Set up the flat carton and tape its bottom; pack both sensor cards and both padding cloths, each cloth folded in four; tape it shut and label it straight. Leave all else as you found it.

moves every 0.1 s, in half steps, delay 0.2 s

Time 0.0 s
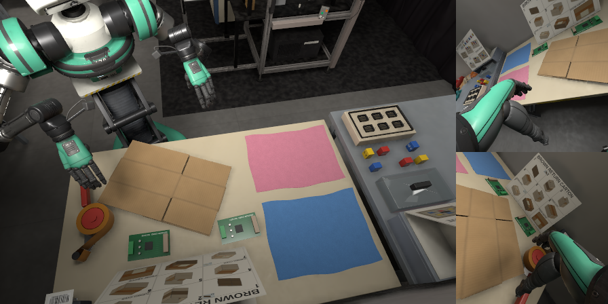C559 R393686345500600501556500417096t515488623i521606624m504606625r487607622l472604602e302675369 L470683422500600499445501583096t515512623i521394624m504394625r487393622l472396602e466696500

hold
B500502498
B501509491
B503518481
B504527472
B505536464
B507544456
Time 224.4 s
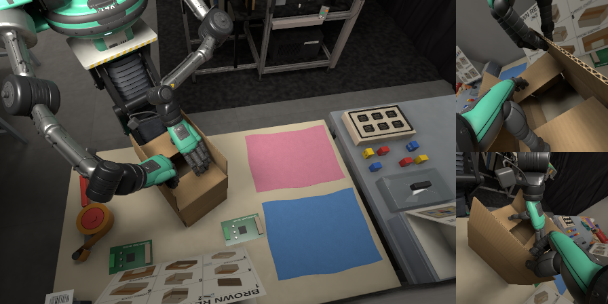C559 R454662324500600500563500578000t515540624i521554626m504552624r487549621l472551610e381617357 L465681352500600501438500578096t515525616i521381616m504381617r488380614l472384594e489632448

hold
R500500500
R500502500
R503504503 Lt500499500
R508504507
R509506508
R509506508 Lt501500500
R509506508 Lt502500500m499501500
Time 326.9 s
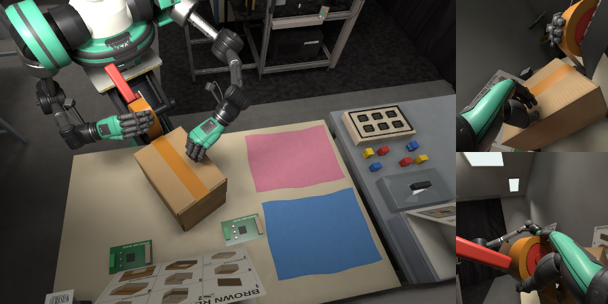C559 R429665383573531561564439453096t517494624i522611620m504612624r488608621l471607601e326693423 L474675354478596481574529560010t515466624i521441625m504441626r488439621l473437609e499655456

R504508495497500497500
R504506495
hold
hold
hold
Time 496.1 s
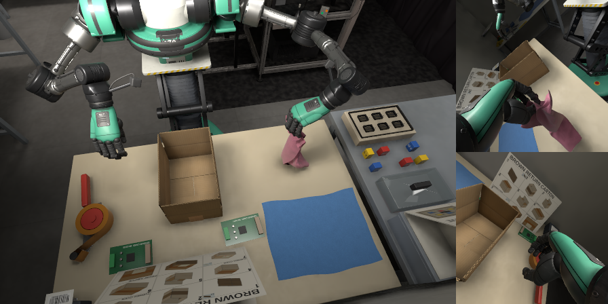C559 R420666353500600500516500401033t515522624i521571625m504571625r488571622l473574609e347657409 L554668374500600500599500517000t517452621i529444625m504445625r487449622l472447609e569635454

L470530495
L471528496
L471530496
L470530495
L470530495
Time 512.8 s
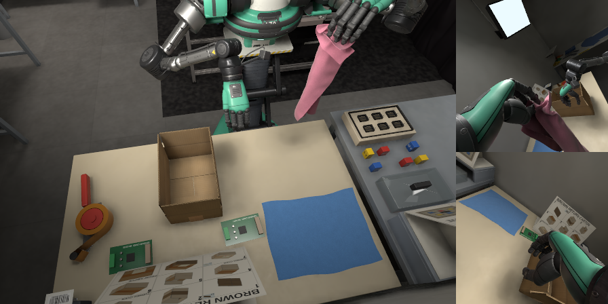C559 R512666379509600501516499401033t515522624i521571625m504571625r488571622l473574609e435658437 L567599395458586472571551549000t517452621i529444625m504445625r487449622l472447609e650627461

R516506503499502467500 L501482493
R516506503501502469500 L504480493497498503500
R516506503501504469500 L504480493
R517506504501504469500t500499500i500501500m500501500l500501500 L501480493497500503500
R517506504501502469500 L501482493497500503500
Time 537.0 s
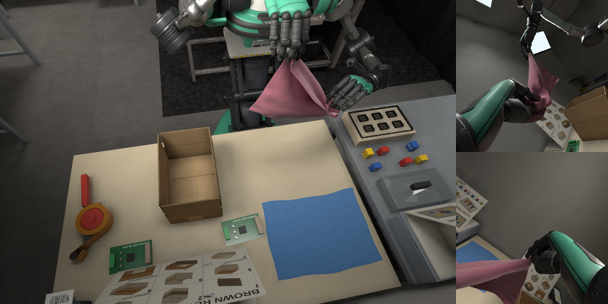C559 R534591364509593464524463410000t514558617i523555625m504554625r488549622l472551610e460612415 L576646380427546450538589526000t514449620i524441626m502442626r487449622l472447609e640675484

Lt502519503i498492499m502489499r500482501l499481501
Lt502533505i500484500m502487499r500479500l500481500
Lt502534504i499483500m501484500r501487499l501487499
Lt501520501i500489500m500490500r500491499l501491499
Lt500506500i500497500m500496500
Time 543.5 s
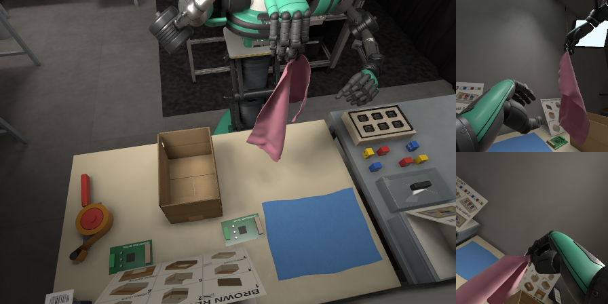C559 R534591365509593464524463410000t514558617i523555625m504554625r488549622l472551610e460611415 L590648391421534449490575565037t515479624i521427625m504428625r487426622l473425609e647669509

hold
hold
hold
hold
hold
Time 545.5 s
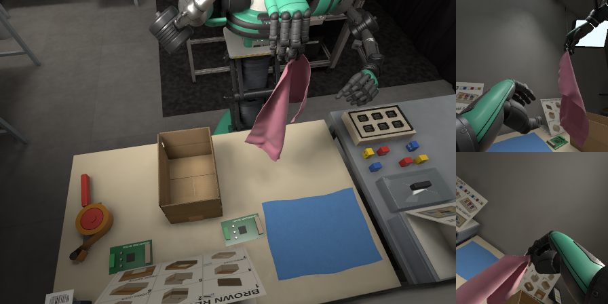C559 R534591365509593464524463410000t514558617i523555625m504554625r488549622l472551610e460611415 L590648391421534449490575565037t515479624i521427625m504428625r487426622l473425609e647669509

hold
hold
hold
hold
hold
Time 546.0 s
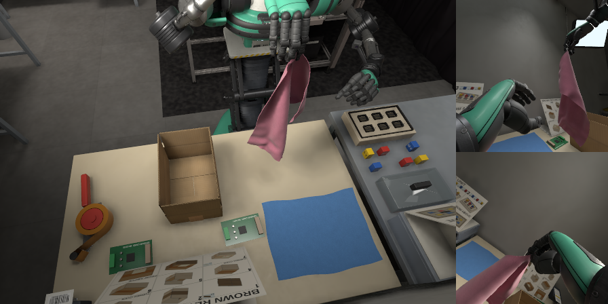C559 R534591365509593464524463410000t514558617i523555625m504554625r488549622l472551610e460611415 L590648391421534449490575565037t515479624i521427625m504428625r487426622l473425609e647669509

hold
hold
hold
hold
hold
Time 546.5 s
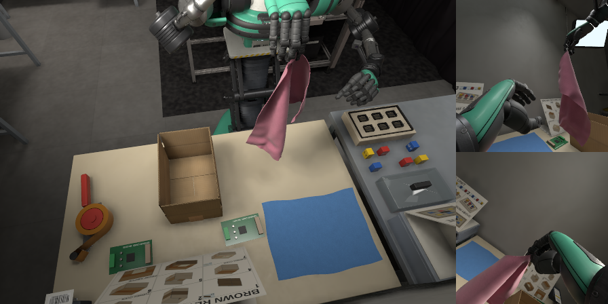C559 R534591365509593464524463410000t514558617i523555625m504554625r488549622l472551610e460611415 L590648391421534449490575565037t515479624i521427625m504428625r487426622l473425609e647669509

hold
hold
hold
hold
hold
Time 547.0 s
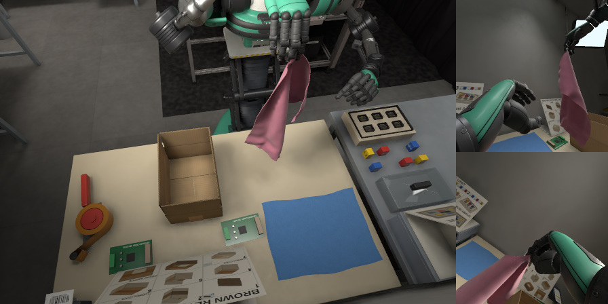C559 R534591365509593464524463410000t514558617i523555625m504554625r488549622l472551610e460611415 L590648391421534449490575565037t515479624i521427625m504428625r487426622l473425609e647669509

hold
hold
hold
hold
hold
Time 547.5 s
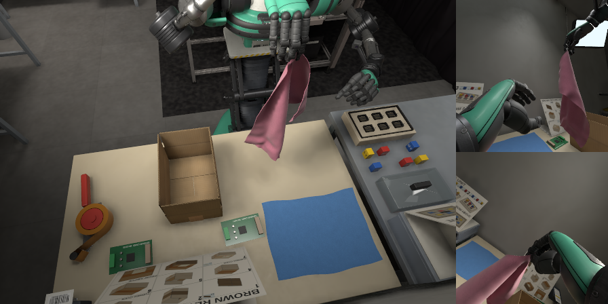C559 R534591365509593464524463410000t514558617i523555625m504554625r488549622l472551610e460611415 L590648391421534449490575565037t515479624i521427625m504428625r487426622l473425609e647669509

hold
hold
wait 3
R500498500500496500500 L498500496503502503500
R500498500500492500500 L497500492509504505500
R498500499500486500500 L496500486513508509500
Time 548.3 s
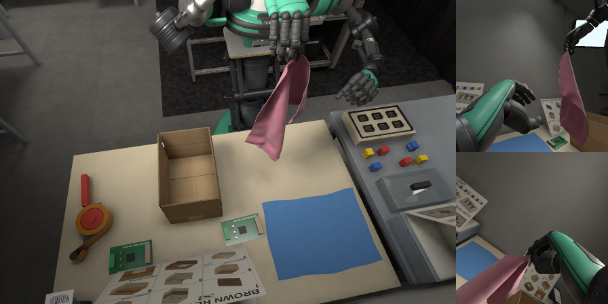C559 R534591365509593464524463410000t514558617i523555625m504554625r488549622l472551610e460611415 L590648390421534449490575565037t515479624i521427625m504428625r487426622l473425609e647669509

R498500499500482500500 L493500483515510510500t500499500i500501500r500501500l500501500
R497500497500480500500 L493500481516510512500
R497498500498480499500 L492498482516510512500
R499500502498480499500 L493498483515510513500
R499500502500480500500 L493500483515510513500
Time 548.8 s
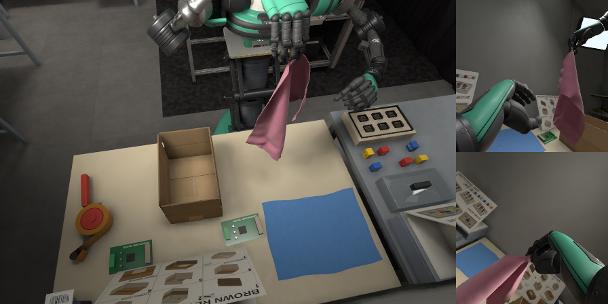C559 R534591364514593466536463415000t514558617i523555625m504554625r488549622l472551610e458613415 L588649387415533460489565575036t515479624i521428625m504428625r487427622l473425609e651666503

R498498499500480500500 L493500483516510512500
R498498499500482500500 L492500482516510512500
R498500499500482500500 L493502481516510512500e505486470
R498500499500480500500 L492502482516510512500m500501500
R500498500500480500500 L493500483516510512500
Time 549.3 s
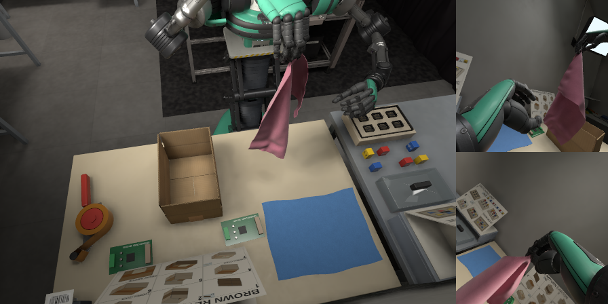C559 R534591364520593468550462422000t514558617i523555625m504553625r488549622l472551610e455616416 L586649383408528473491552585036t515479624i521428625m504428625r487427622l473425609e652663496

R500500500500480500500 L492500482518510513500
R500498500500480500500 L493500481518510513500
R498498499500480500500 L492502482516510512500
R498500499500480500500t506517489i497478490 L492502482515510513500
R498500499501480498500 L492500482515510513500
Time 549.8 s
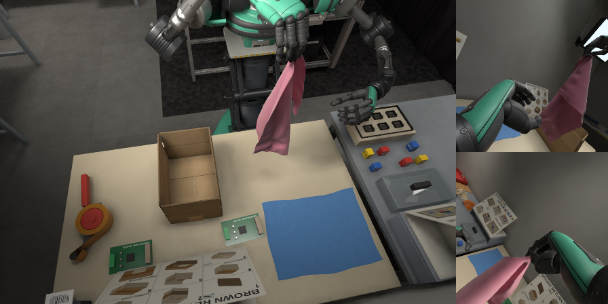C559 R534591364525593472564462433000t514558617i522555625m504552624r488549622l472551610e455618416 L584649378403520486494537593036t515479624i521428625m504428625r487427622l473425609e652661488

R500498500501480498500 L490500484516510512500
R500498500500480500500 L490502484516510512500t500499500i500501500r500501500l500501500
R499498502500482500500 L492502482516510512500
R497500500500482500500 L492502482516510512500e482510471
R498500499500480500500 L492500482516510512500
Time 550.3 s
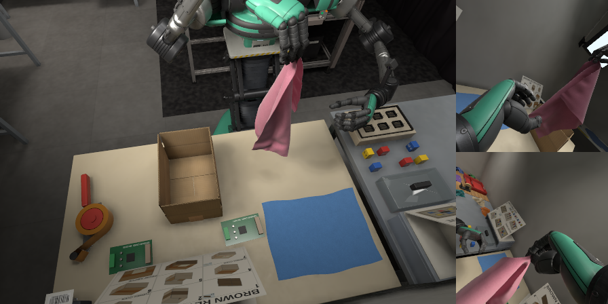C559 R534591364530593477574462445000t514558617i522555625m504552624r488549622l472551610e455620415 L581649374401511498500523597035t515478624i521428625m504428625r487428622l473426609e649662481

R498500499500480500500 L490502484516510512500
R500498500500480500500 L492502482516510512500
R500500500500480500500 L490502484516510512500
R500500500500482500500 L493502486515510510500
R498500499500486500500 L492502488512508510500
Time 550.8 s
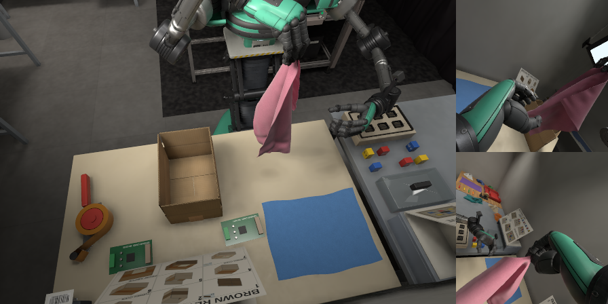C559 R534591364534593483583462459000t514558617i522555625m504552624r488549622l472551610e457620415 L579649370400500508508509599034t515478624i521429625m504428625r487428622l473426609e645663473

R500498500500488500500 L495500490509506508500
R500498500500492500500 L495500493506504505500
R500498500500496500500
hold
L500498500
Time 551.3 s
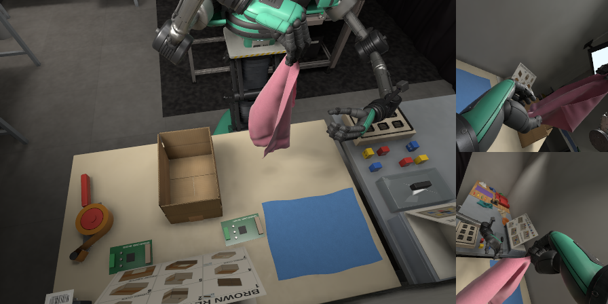C559 R534591364535593487587462468000t514558617i522555625m504552624r488549622l472551610e459620414 L577649368401492514514500599034t515478624i521429625m504428625r487428622l473426609e641664468

hold
R499500502
hold
hold
hold
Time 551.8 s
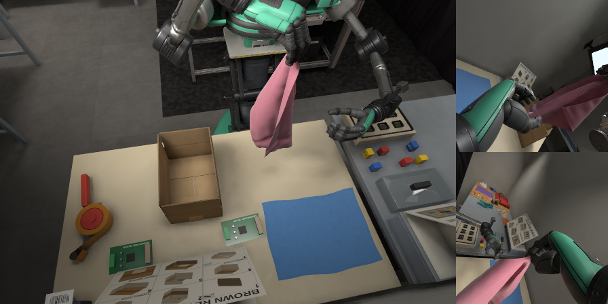C559 R534591364535593487587462468000t514558617i522555625m504552624r488549622l472551610e459620414 L577649367401492514514500599034t515478624i521429625m504428625r487428622l473426609e641664468

hold
hold
hold
hold
hold
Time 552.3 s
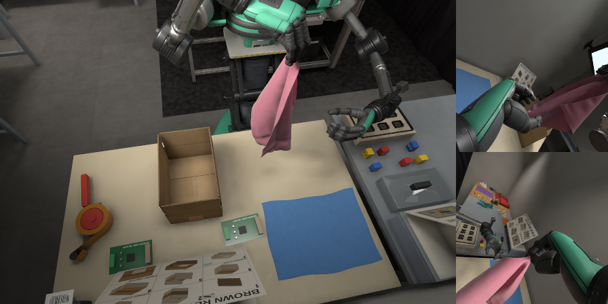C559 R534591364535593487587462468000t514558617i522555625m504552624r488549622l472551610e459620414 L577649367401492514514500599034t515478624i521429625m504428625r487428622l473426609e641664468

hold
hold
hold
hold
hold
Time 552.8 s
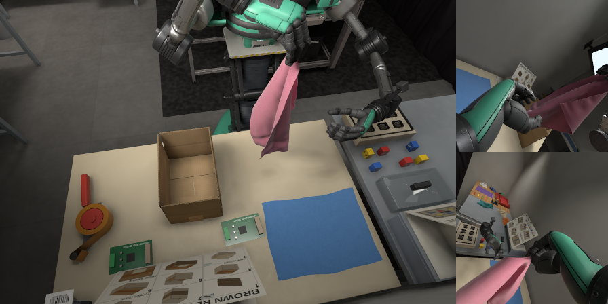C559 R534591364535593487587462468000t514558617i522555625m504552624r488549622l472551610e459620414 L577649367401492514514500599034t515478624i521429625m504428625r487428622l473426609e641664468

hold
hold
hold
hold
hold
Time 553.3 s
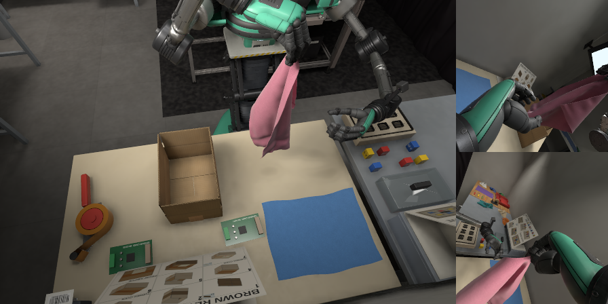C559 R534591364535593487587462468000t514558617i522555625m504552624r488549622l472551610e459620414 L577649367401492514514500599034t515478624i521429625m504428625r487428622l473426609e641664468

hold
hold
hold
hold
hold
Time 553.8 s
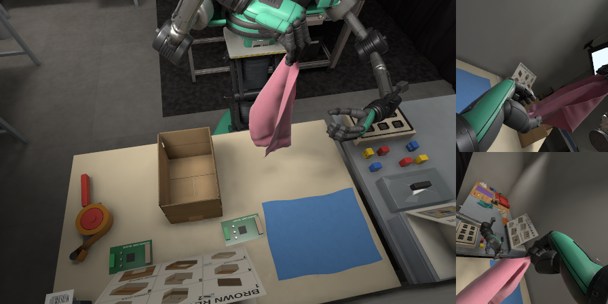C559 R534591364535593487587462468000t514558617i522555625m504552624r488549622l472551610e459620414 L577649367401492514514500599034t515478624i521429625m504428625r487428622l473426609e641664468

hold
hold
hold
hold
hold
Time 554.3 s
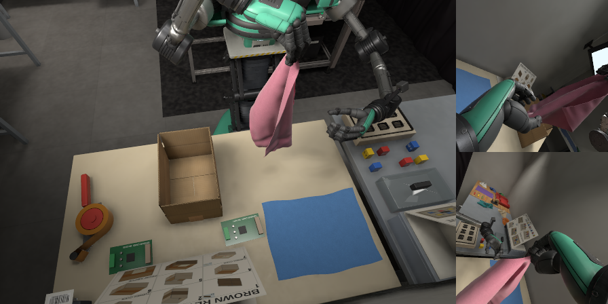C559 R534591364535593487587462468000t514558617i522555625m504552624r488549622l472551610e459620414 L577649367401492514514500599034t515478624i521429625m504428625r487428622l473426609e641664468

hold
hold
hold
hold
hold
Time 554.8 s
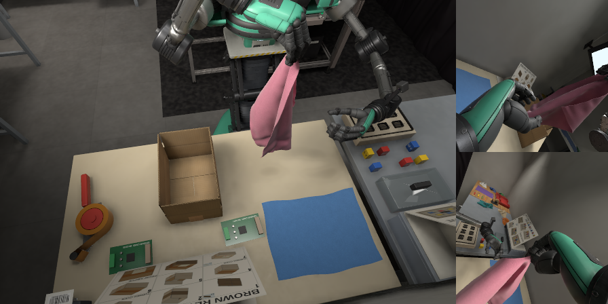C559 R534591364535593487587462468000t514558617i522555625m504552624r488549622l472551610e459620414 L577649367401492514514500599034t515478624i521429625m504428625r487428622l473426609e641664468

hold
hold
hold
hold
hold
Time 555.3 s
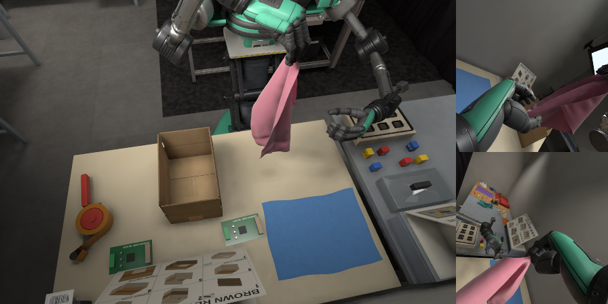C559 R534591364535593487587462468000t514558617i522555625m504552624r488549622l472551610e459620414 L577649367401492514514500599034t515478624i521429625m504428625r487428622l473426609e641664468

hold
hold
hold
hold
hold
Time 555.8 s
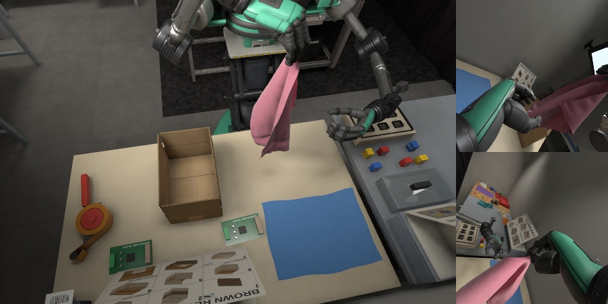C559 R534591364535593487587462468000t514558617i522555625m504552624r488549622l472551610e459620414 L577649367401492514514500599034t515478624i521429625m504428625r487428622l473426609e641664468

hold
hold
hold
hold
hold
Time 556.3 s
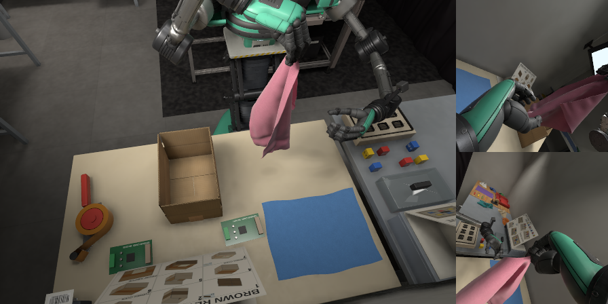C559 R534591364535593487587462468000t514558617i522555625m504552624r488549622l472551610e459620414 L577649367401492514514500599034t515478624i521429625m504428625r487428622l473426609e641664468

hold
hold
hold
hold
hold
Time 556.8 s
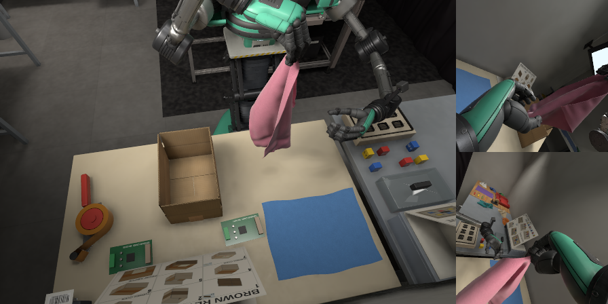C559 R534591364535593487587462468000t514558617i522555625m504552624r488549622l472551610e459620414 L577649367401492514514500599034t515478624i521429625m504428625r487428622l473426609e641664468

hold
hold
hold
hold
L496500502509504502500
L492500501515508505500e489506491
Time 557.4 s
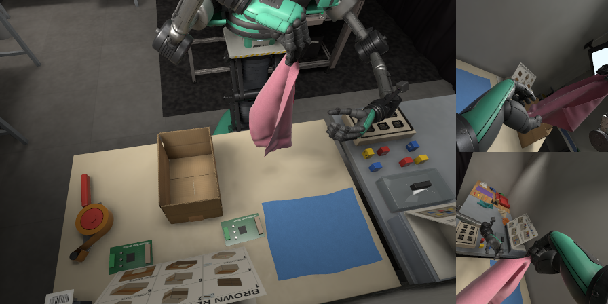C559 R534591364535593487587462468000t514558617i522555625m504552624r488549622l472551610e459620414 L577649367401492514514500599034t515478624i521429625m504428625r487428622l473426609e641664468

L486500501522512508500
L482500500526514510500
L482498500529516512500
L480500501531516511500t500499500i500501500l500501500
L480500501531516511500m500501500
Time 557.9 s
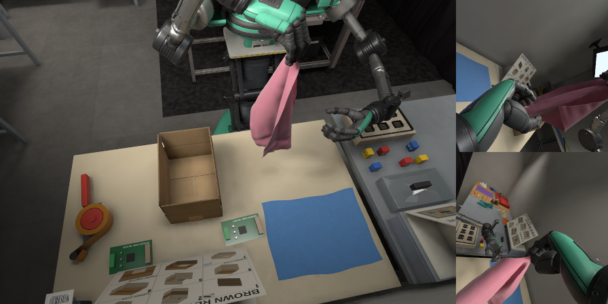C559 R534591364535593487587462468000t514558617i522555625m504552624r488549622l472551610e459620414 L574649368404483521523485596034t515478624i521429625m504428625r487428622l473426609e639664465

L479500503529516509500
L479500503528514511500
L479500503529514512500e482506484
L480500501529516512500e478506483
L480500501531516511500r500501500
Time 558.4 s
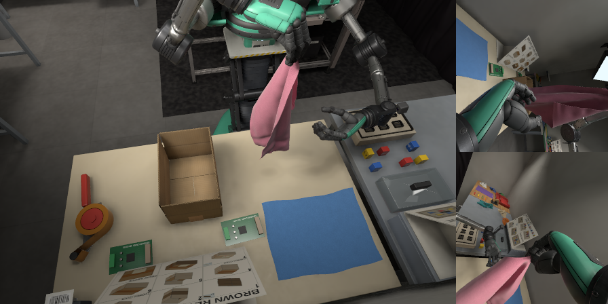C559 R534591364535593487587462468000t514558617i522555626m504552624r488549622l472551610e459620414 L569649369410467527539463585033t515477624i521430625m504429625r487428622l473427609e637662461

L479500503531516511500
L479500503529516509500
L479500503528516511500e475510486
L479500503529516512500e474514488
L478502504531516511500e475514489
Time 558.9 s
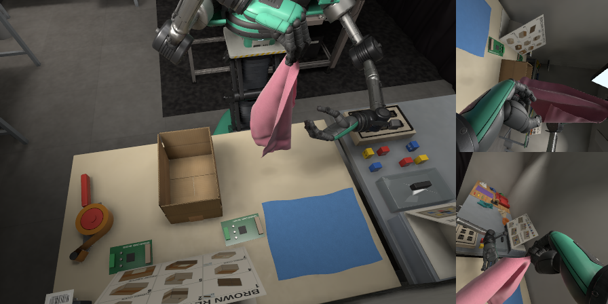C559 R534591364535593487587462468000t514558617i522555626m504552624r488549622l472551610e459620414 L564648369418451529554447565033t515477624i521430625m504429625r487429622l473427609e632663457

L479500503531516511500t500499500e475512489
R502498501 L480500504529514512500m500501500e477508490
L478500504528514511500e479506490
L479498506528516511500e477508490
L479500506529516512500e473514492
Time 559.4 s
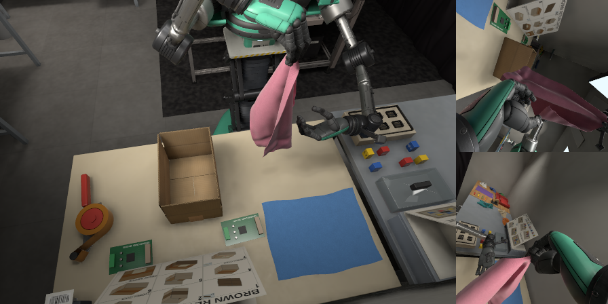C559 R534591364535593487587462468000t514558617i522555626m504552624r488549622l472551610e459620414 L559648370427436524567439541032t515476624i521430625m504430625r487429622l473427609e626666454

L482500503528514511500e476510495
L483500504522512508500e478510494
L487498502516510506500e481510497
L492500503513506503500e484510500
Le492506501
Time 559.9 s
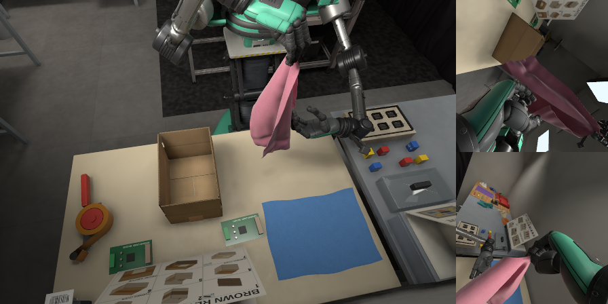C559 R534591364535593487587462468000t514558617i522555626m504552624r488549622l472551610e459620414 L555647371436425517576438517031t515476624i521430625m504430625r487429622l473427609e620668452

L499498502502502501500
hold
hold
hold
hold
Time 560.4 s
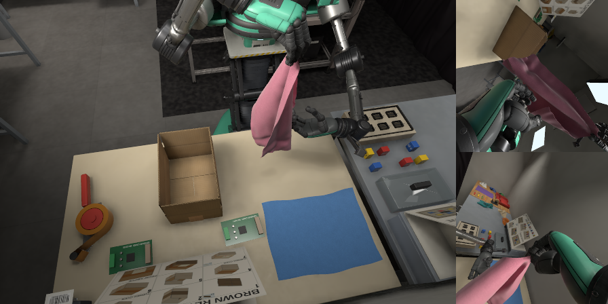C559 R534591364535593487587462468000t514558617i522555626m504552624r488549622l472551610e459620414 L554647371437424515578438513031t516476624i521430625m504430625r487429622l473427609e617670452

hold
hold
hold
hold
hold
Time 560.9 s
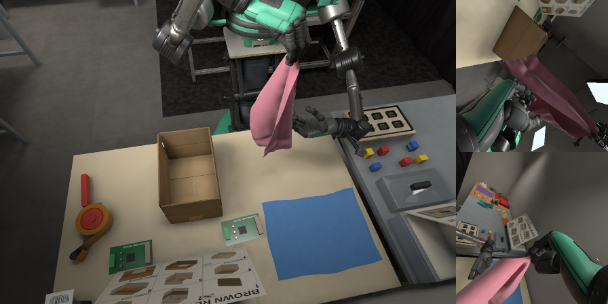C559 R534591364535593487587462468000t514558617i522555626m504552624r488549622l472551610e459620414 L554647371437424515578438513031t516476624i521430625m504430625r487429622l473427609e617670452

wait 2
L496496502
L490494505
L486490507
L483488507
L482484508
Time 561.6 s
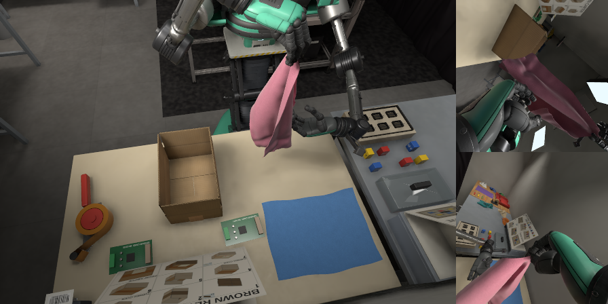C559 R534591364535593487587462468000t514558617i522555626m504552624r488549622l472551610e459620414 L553646371437424516578438513031t515476624i521430625m504430625r487429622l473427609e617670452

L482484508500498500500t499501500m500499500
L485484505
L483484504
L485482502
L485482502t500499500m500501500
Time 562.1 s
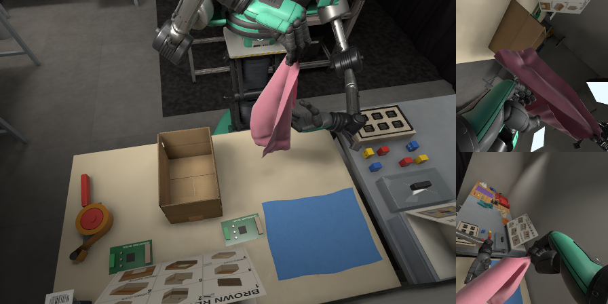C559 R534591364535593487587462468000t514558617i522555626m504552624r488549622l472551610e459620414 L549643373437424515578438513032t515477624i521430625m504430625r487429622l473427609e618671453

L485482502
L485480502
L485480502
L486480501
L489482501
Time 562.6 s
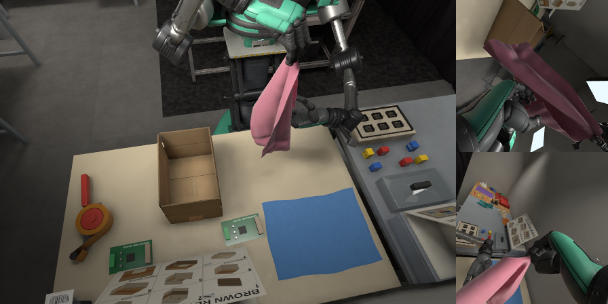C559 R534591364535593487587462468000t514558617i522555626m504552624r488549622l472551610e459620414 L545638374437424515578438513031t515476624i521430625m504430625r487429622l473427609e617671452

L490484499
L493488499
L494490500
hold
hold
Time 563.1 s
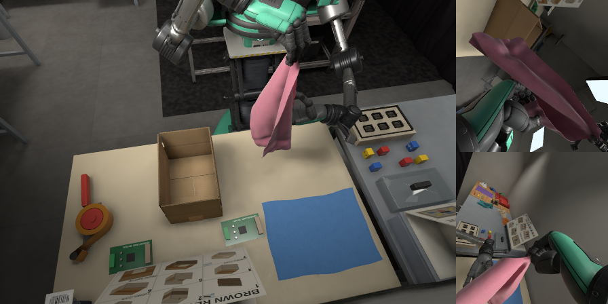C559 R534591364535593487587462468000t514558617i522555626m504552624r488549622l472551610e459620414 L542634373437424515578438513031t515476624i521430625m504430625r487429622l473427609e616670451

hold
hold
hold
hold
hold
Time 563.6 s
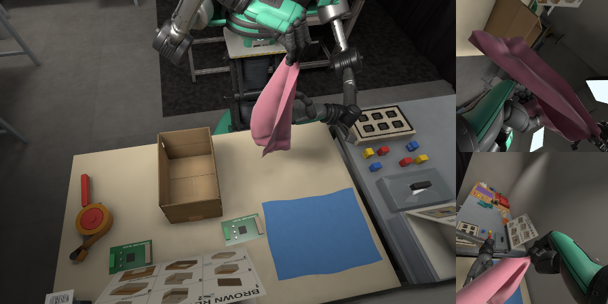C559 R534591364535593487587462468000t514558617i522555626m504552624r488549622l472551610e459620414 L542634374437424515578438513031t515476624i521430625m504430625r487429622l473427609e616670451

hold
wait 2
Lt500498500i500502500m500502500r500502500l500502500
Lt500495499i500503500m500501500r500506500l500506500
Lt502479494i500511497m500505498r500506500l500506500
Lt504466487i499518494m500509497r500505500l500505500
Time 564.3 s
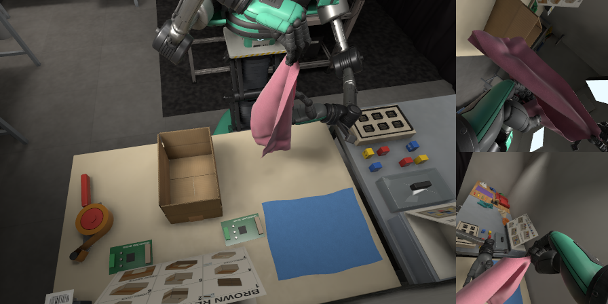C559 R534591364535593487587462468000t514558617i522555626m504552624r488549622l472551610e459620414 L542634374437424515578438513029t515475624i521431625m504431625r487430622l473428609e616670451

Lt504466484i499519493m500510496r500503500l500503500
Lt503479489m500508498r500503500l500503500
Lt503480489i500514495m500505499r500503500l500504500
Lt503480489i500515495m500504500r500504500l500504500
Lt503479489i499517495m500504500r500504500l500504500
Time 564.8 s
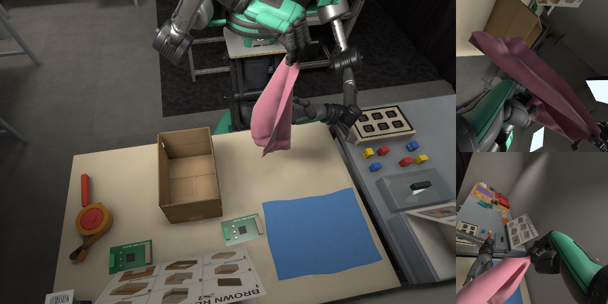C559 R534591364535593487587462468000t514558617i522555626m504552624r488549622l472551610e459620414 L542634374437424515578438513000t516454619i520440623m504443621r487438622l473435609e616670451

Li499518494r500504500l500503500
Lt503480489i499519493m501505499r500503500l500503500
Lt504479488i499520492m501506498r500503500l500504500
Lt503478488m500507498r500503500
Lt503478487
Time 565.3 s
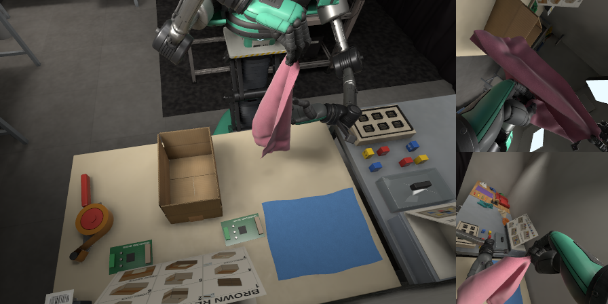C559 R534591364535593487587462468000t514558617i522555626m504552624r488549622l472551610e459620414 L542634374437424515578438513000t517451619i522441625m504444623r487443622l473441609e616670451

Li499521491m500507497r500502500l500502500
Lt504477486i499522491m501508497r500502500
Ll500502500
Lt502479488i492518493r500502500
hold
